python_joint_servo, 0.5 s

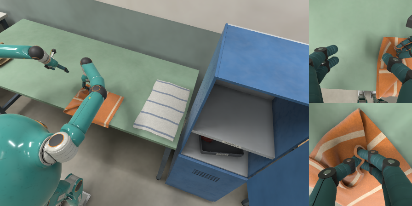R joints 111 27 -81 52 -82 83 -89, 607 -7 843, -5 6 -100, 74 -67 -8, 0, tips 0 -7 146, 12 3 147, -12 5 147. L joints 118 68 -77 111 -101 81 -18, 570 156 1001, 47 1 -88, 1 -100 0, 79, tips 0 49 145, 12 -48 147, -12 -48 147. Torso joints 409. Base. Camera -159 -655 1911, 61 13 -79, 32 -94 9
right.servo_j([1.931, 0.470, -1.414, 0.915, -1.430, 1.454, -1.556])
right.gripper.move(0.000)
right.move_thumb(0.000, -0.007, 0.146)
right.move_index(0.012, 0.003, 0.147)
right.move_middle(-0.012, 0.005, 0.147)
left.servo_j([2.060, 1.186, -1.347, 1.935, -1.761, 1.412, -0.316])
left.gripper.move(0.079)
left.move_thumb(0.000, 0.049, 0.145)
left.move_index(0.012, -0.048, 0.147)
left.move_middle(-0.012, -0.048, 0.147)
torso.move(0.409)
base.move(0.000, 0.000, 0.000)

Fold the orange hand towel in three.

right.servo_j([1.923, 0.532, -1.395, 0.953, -1.418, 1.422, -1.361])
right.move_thumb(0.000, 0.023, 0.126)
right.move_index(0.012, -0.021, 0.133)
right.move_middle(-0.012, -0.018, 0.133)
